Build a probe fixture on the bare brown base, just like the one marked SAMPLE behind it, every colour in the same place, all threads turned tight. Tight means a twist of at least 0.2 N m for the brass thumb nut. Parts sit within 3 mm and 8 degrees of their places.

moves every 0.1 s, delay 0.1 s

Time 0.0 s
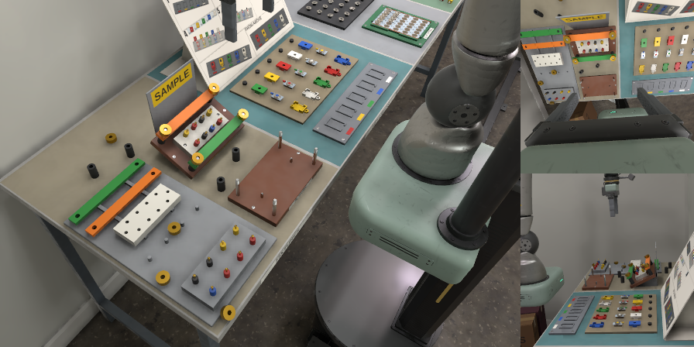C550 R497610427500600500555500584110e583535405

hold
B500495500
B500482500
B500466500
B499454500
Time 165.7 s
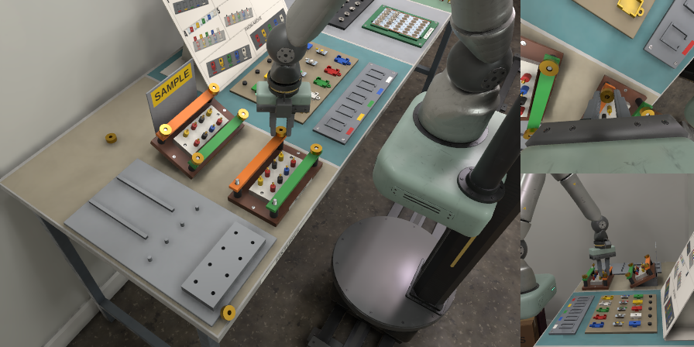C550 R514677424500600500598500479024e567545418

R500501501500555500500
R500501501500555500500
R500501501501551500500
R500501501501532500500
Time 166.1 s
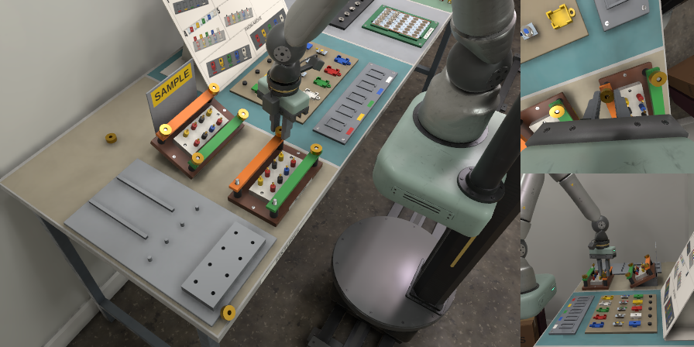C550 R513677424500600500552500414024e567546412

hold
R500501501500502500500
hold
hold
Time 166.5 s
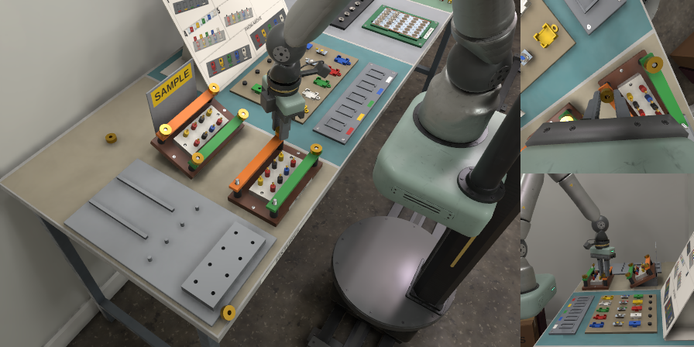C550 R513677424500600500542500409024e567546411

R500500500500500500500
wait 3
R500501501500474500510
R500501501500449500500
R500501501500441500500
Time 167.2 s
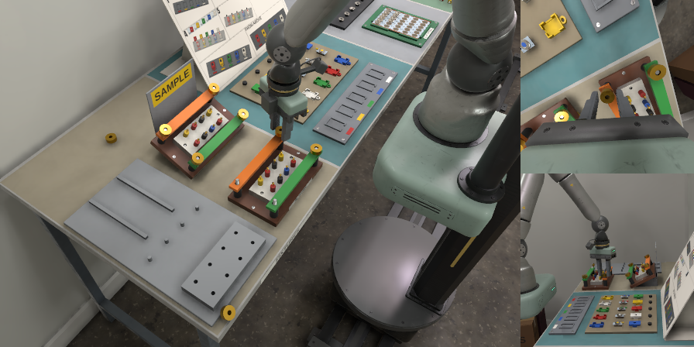C550 R513677424500600500572500431034e566545414

R500500500500441500500
R500500500500441500500
R500500500500441500500
R500500500500441500500
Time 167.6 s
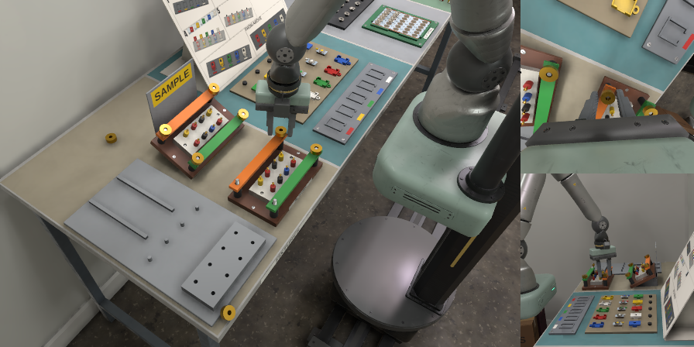C550 R514677424500600500599500514034e566545421

R500500500500441500500
R500500500500441500500
R500500500500441500500
R500500500500442500500
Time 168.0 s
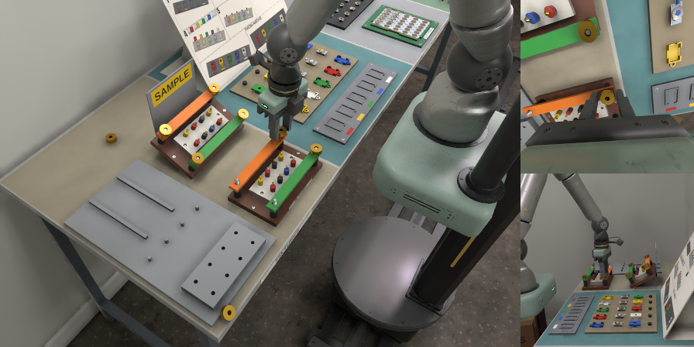C550 R514677424500600500551500586034e566544428

R500500500500441500500
R500500500500441500500
R500500500501441500500
R500500500501442500500
